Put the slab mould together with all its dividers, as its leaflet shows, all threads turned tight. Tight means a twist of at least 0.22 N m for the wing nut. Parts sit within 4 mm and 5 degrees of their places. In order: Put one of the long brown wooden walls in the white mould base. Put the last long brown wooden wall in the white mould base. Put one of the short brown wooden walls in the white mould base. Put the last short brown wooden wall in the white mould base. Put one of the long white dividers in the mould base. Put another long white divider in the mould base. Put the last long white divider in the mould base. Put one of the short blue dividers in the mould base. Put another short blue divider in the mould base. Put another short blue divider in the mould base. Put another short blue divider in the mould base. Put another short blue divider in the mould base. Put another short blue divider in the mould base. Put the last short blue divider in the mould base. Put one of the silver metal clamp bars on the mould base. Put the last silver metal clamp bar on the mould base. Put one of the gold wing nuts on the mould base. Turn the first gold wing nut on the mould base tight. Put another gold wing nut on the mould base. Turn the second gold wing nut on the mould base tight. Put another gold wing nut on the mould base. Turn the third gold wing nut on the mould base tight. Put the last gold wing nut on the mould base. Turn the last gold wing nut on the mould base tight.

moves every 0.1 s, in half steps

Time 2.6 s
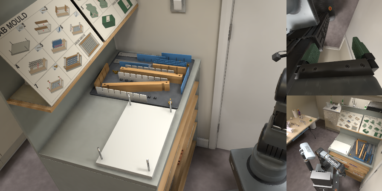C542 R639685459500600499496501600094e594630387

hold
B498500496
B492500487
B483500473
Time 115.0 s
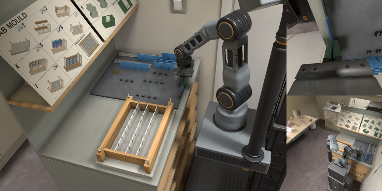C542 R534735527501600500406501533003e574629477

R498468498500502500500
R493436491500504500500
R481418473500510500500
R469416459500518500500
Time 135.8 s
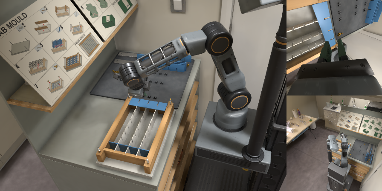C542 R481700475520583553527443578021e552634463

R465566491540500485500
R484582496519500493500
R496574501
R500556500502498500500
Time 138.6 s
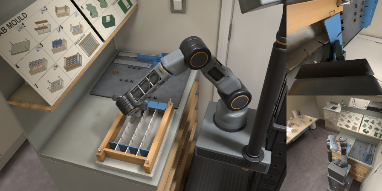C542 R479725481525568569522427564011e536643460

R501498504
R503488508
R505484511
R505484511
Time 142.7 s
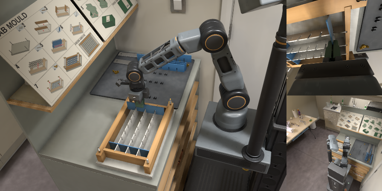C542 R477720475500600500534499594002e554633470

R500518500
R500518502
hold
R500502500
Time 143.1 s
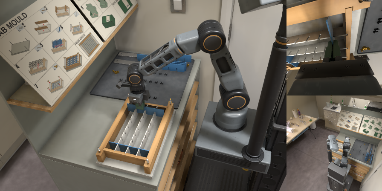C542 R477724475500600500534500594002e552634470

hold
R500500500
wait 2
R500514500
R500528500
R500528500
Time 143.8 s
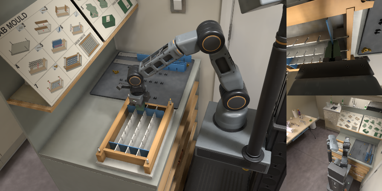C542 R477727475500600500534499594002e551634470

R500518500
hold
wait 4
R500504500500500500511
hold
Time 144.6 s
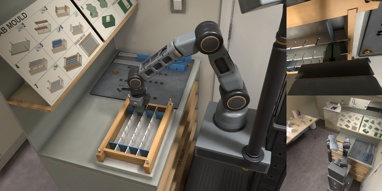C542 R477729475500600500534500594002e550635470

hold
hold
hold
hold
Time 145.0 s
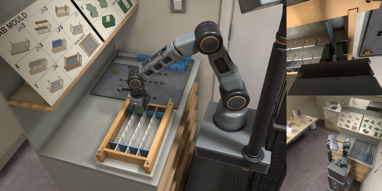C542 R477729475500600500534500594013e550635470

hold
hold
hold
hold
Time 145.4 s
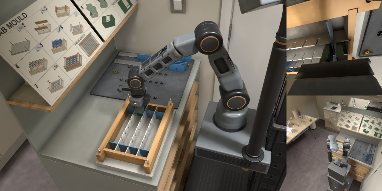C542 R477729475500600500534500594013e550635470

R500470500
R501444508500500500507
R504454543
R505480579
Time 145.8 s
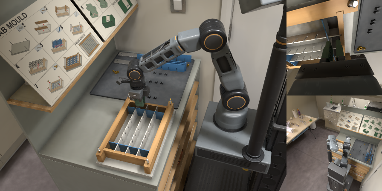C542 R478721481500600500534500594015e553633471

R507496598
R508502602
R508504604
R508504604
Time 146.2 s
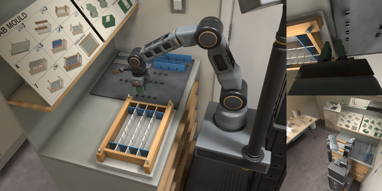C542 R479721504500600500534500594020e552634478

R508502604
R510504604
R508504602
R508504602
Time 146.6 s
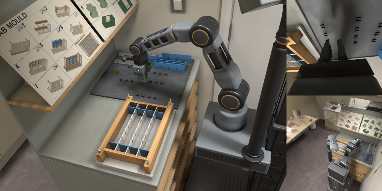C542 R481722527500600500534500594020e549637486

R508504602
R508504602
R508504604
R508504604
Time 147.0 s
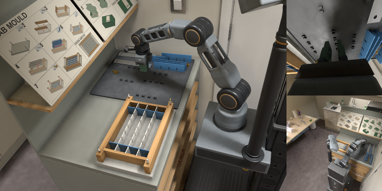C542 R483723550501600499534500594020e545643497

R508502602
R508502602
R508504604
R506504602
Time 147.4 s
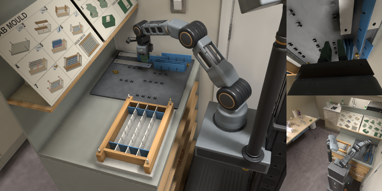C542 R485723573501600499534500594020e542653510

R506504602
R507506598
R506516577
R503522551
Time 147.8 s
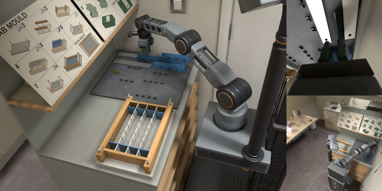C542 R486726591501600499534501594020e538671523

R500514526
hold
hold
R498500498500500498500
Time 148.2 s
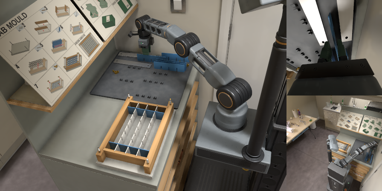C542 R487727593501600500534500594020e538676526

R500500500
R500500500
hold
hold
R500506500
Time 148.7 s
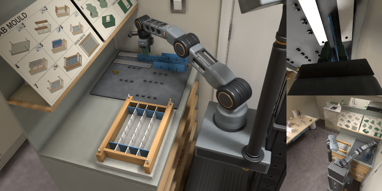C542 R487727593501600500534500594020e537676526

R502514500
R502526500
R502534500
R500532500
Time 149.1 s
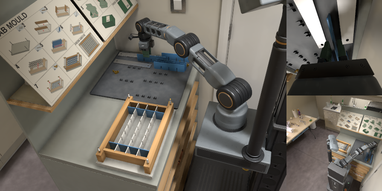C542 R487731593501600500534500594020e537676526

R500524500
R500512500
hold
hold
R500500500500500500480
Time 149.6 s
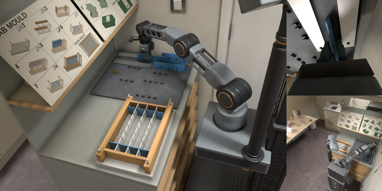C542 R487736593501600500534500594020e537677526

hold
hold
hold
hold
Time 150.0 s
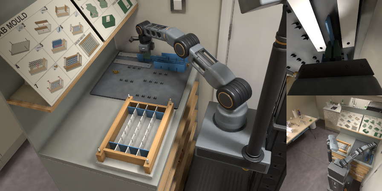C542 R487736593501600500534500594003e537677526

hold
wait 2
R500468500
R499434496
R497414479
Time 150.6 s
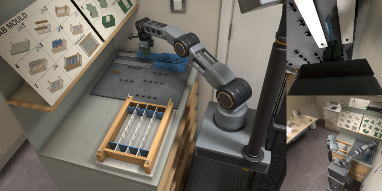C542 R487731594501600500534500594003e537675526

R493410461
R491422434
R488444414
R486464399
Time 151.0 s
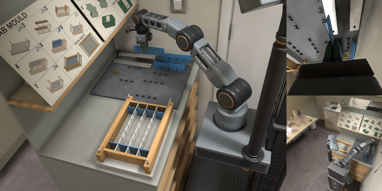C542 R485712580501600500534500594003e540659516

R484478395
R482488395
R482494393
R482498393
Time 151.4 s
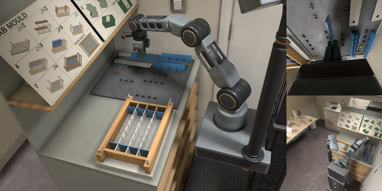C542 R481709556501600500534499594003e544646501

R484498393
R484496393
R482496393
R482498393
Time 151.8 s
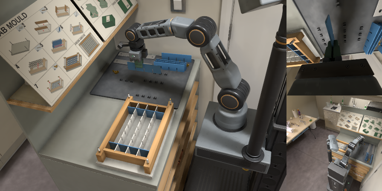C542 R478708535501600500534499594003e548639489

R482498393
R482496393
R483496391
R484498393
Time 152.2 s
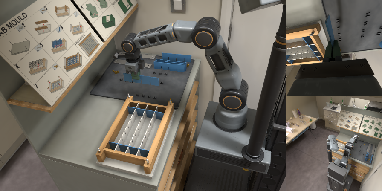C542 R474708511501600501534499594003e550635479

R484498395
R482496395
R482498393
R482498393
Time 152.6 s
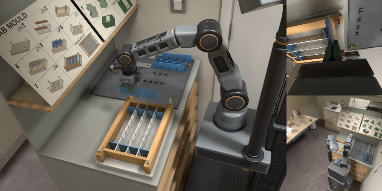C542 R470707484501600501534499594003e551634473

R483496391
R482496393
R482498393
R482500393
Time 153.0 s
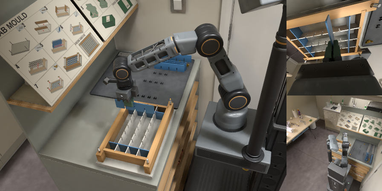C542 R467706463501600501534499594003e548636466

R482502393
R484514397
R485528405
R489544432
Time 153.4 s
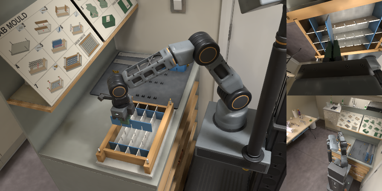C542 R463710437501600501534499594003e542639458

R493548465
R497530490
R500512498
hold
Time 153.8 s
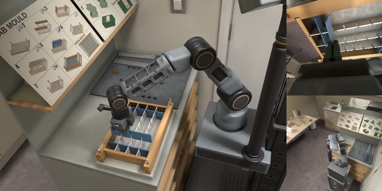C542 R462717432501600501534499594003e540641456

hold
hold
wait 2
R498516500
R498532500
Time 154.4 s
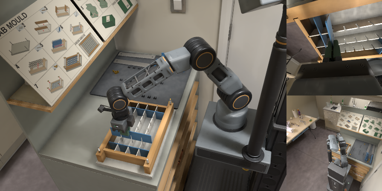C542 R462719433501600501534499594003e539642456

R500538500
R502538500
R500538500
R498536500
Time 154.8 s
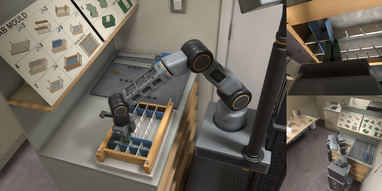C542 R462727432501600501534499594003e537643455

R500528500
R500518500
R500508500
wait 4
R500502500500500500511
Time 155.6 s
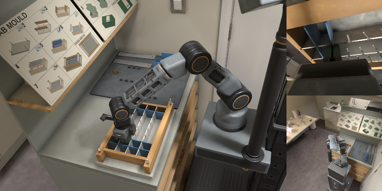C542 R462731432501600500534499594003e535645454

hold
hold
hold
hold
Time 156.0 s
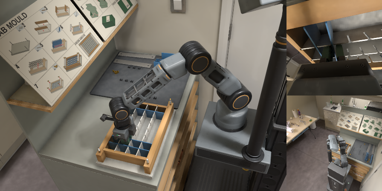C542 R462731432501600500534499594014e535645454

hold
hold
hold
hold
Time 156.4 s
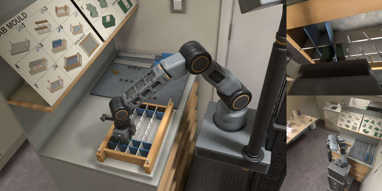C542 R462731432501600500534499594014e535645454

hold
R500494500
R500468500
R503442506
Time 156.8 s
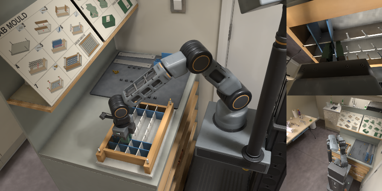C542 R462726432501600500534499594014e536644455

R514438532
R524450562500500498508
R533472583
R538494594502500500500
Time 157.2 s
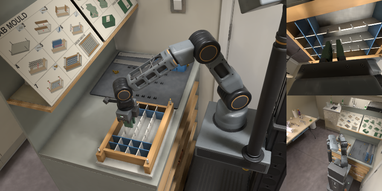C542 R467717447501600500534499594019e544638461

R539506598
R541508602502498498500
R539506600502498498500
R539506600
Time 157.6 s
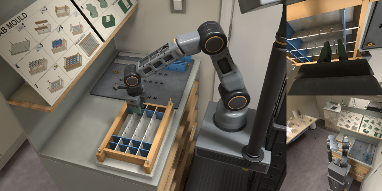C542 R476719469501600501533498594022e552634468

R541506600
R539506598502500498500
R539506600504500499500
R539506600
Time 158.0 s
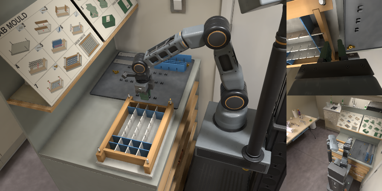C542 R485720491502600502533497594022e558632473

R539506600
R539506600
R539506600
R539506600504500499500
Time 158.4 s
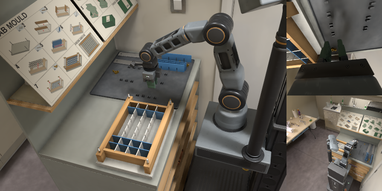C542 R494721513502600502533497594022e561632478

R539506602
R539506600
R539506602
R539508602
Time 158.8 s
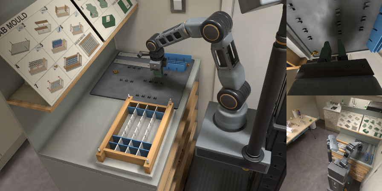C542 R502722533502600503533496594022e560633485

R539506602504498499500
R539506602
R537506600
R539506602
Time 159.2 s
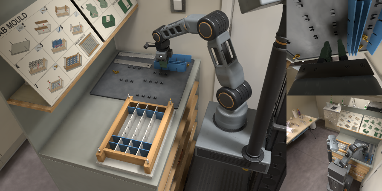C542 R510724555503600504532495595022e559636494

R539506602
R539508600502500500500
R539508602504500501500
R537506598
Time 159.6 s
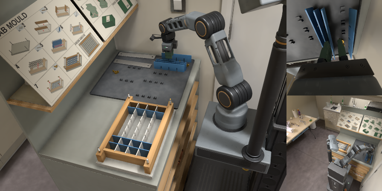C542 R519725577502600505532494595022e558642507

R531504583502500498500
R522504562
R510502534
R503502510
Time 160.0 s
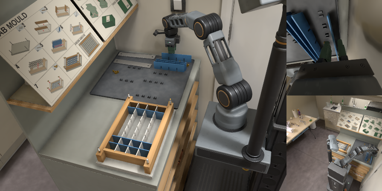C542 R525726591503600506532494595022e558648515

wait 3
R500500500
hold
hold
R500506500
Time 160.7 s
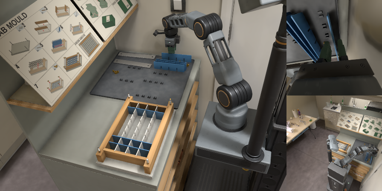C542 R525726591503600506532493595022e558648515

R500514500
R500526500
R500536500
R500532500
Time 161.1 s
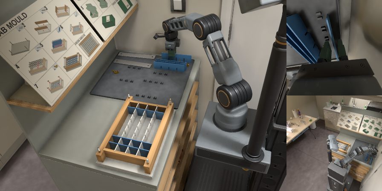C542 R525733591503600506532493595022e558650517

R500522500
R498512498
R499504496
R499500496
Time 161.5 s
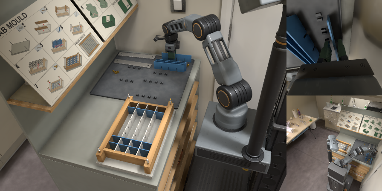C542 R525735590503600506532493595022e557650517

hold
hold
R500500500500500500479
hold
hold
